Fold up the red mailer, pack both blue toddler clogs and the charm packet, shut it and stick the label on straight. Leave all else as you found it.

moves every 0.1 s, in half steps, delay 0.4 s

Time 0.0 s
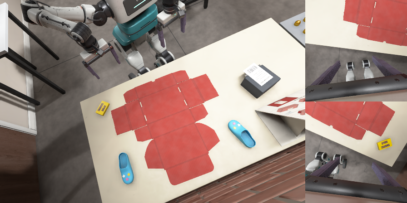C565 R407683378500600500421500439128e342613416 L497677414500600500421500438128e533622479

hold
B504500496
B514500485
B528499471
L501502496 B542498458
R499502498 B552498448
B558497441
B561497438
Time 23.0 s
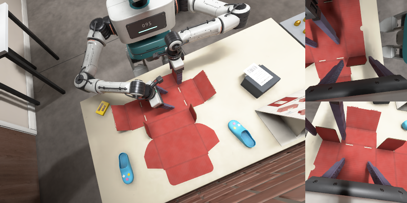C565 R486714341544589515533500406089e386668351 L497707375500600500467500594100e567644402

L506498485
L510492474
L509484471
L509474471
L514468463498500499500
L517468455
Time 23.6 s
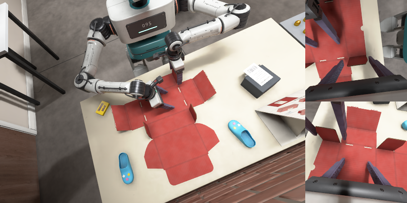C565 R486714341544589515533500406089e386668351 L498707374500600500467500594100e567644402

L518472447
L519478443
L522488440
L522498440
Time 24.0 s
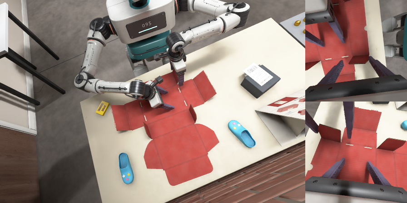C565 R486714340544589515533500405089e386668351 L499701369500600501468499595102e566642402

L522506440
L522514440e486500491
L522524442e488504491
L519530449
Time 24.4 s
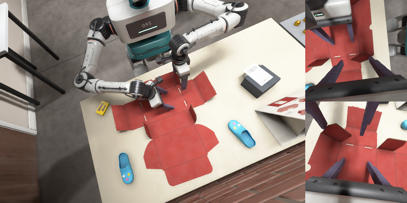C565 R486714340544589515532500405089e386668351 L503695359499600502468498595102e564641400

L512526468
hold
L502514494
hold
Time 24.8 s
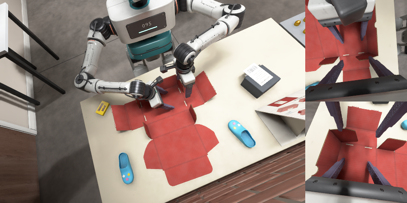C565 R486714340544589515532500405089e386668351 L507695347499600502468498595100e560641397

R499522504499500502486
R498478506
R497426507499500502470
R497380507498502499500
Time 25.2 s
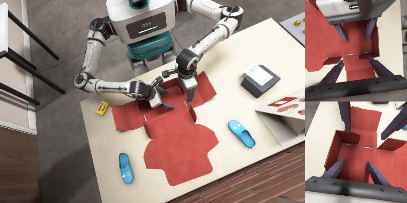C565 R486714340544589515532500405089e386668351 L508697343499600501468498595100e559642396

R492380516499502502463e504436495
R481416551e484450503
R473462584500500500487
R473522577
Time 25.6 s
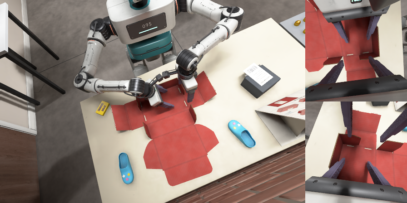C565 R486707341543589515532500405077e387665351 L508697343499600502468498595100e559642396

R483564551502500501493
R491586524
R497584507502500501496
R500574500
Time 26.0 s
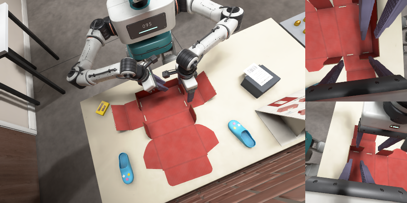C565 R482689352543589514531499405027e384655351 L508697343499600501468498595100e559642396

R500562500
R500552500
R500542500500500500484 L502508494496500499508
R500524500 L509486471496502499500
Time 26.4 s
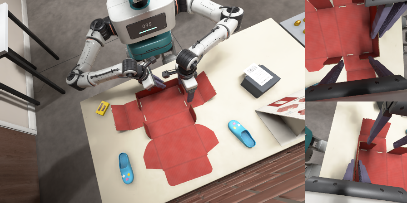C565 R480705358543589514531500405016e379664353 L508697343499600501468499595100e559642396

R499522504 L518464441496502499515
L526468414
L531490400e432490466
L526524418
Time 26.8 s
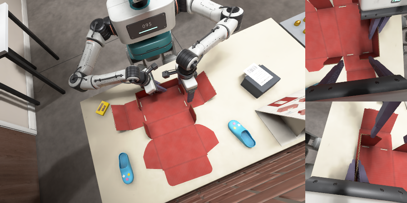C565 R480714358544589513531499405008e377669354 L508697343499600501468499595101e559642396

L518552447
L509574476
L501576496498500499503
L498548512
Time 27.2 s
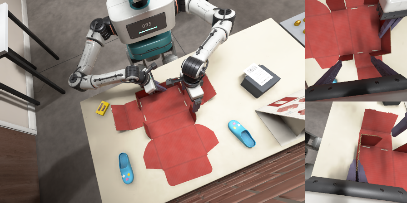C565 R480714358544589513531498405004e377669354 L513691327499600501469499595116e548639391

L493512519500500500500
L493488519
L492478522
L491474529e515482510
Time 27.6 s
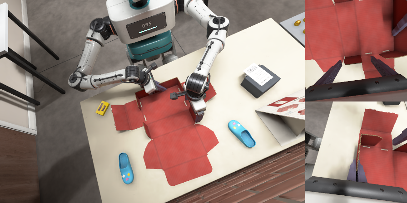C565 R480714359544589514531499405003e377669354 L515704321500600500469500595116e546646388

L489472536504502501497e515480510
L486474542e519482513
L484478548
L484488549
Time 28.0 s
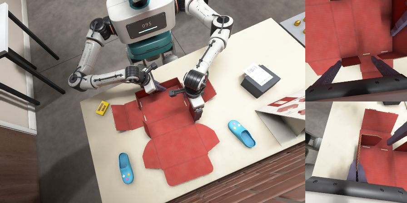C565 R480714359544589514531499405003e377669354 L514703324500600498468502595120e550646390

L483494551508500501486
L483500551
L483510551508500501474
L484522548
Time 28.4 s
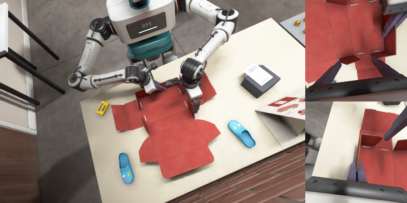C565 R480714359544589514531499405003e377669354 L512697331500600497469503595119e555641394

L487528540507502503491
L491526518
L490524503
L484528498
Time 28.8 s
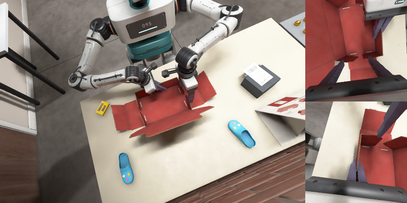C565 R480714359544589514531499405003e377669354 L508695341501600497468503595085e559641397

L481530495
L486530497504500500500
L494530500
hold
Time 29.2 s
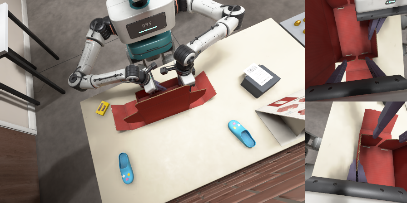C565 R480714359544589513531498405003e377669354 L506696345500600498469502595074e560642397

hold
R499514497501500503510
R499506497501500503523
R498496499
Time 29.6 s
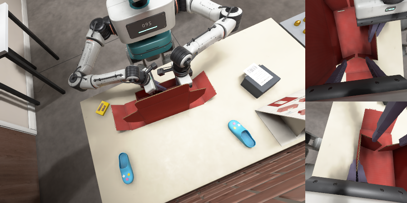C565 R480714359544589514531499405003e377669354 L504696344500600498469502595075e558642396

R498480499501500503525
R499432497e507456492
R498392495500502500500 Le499504497
R486378491504508501500
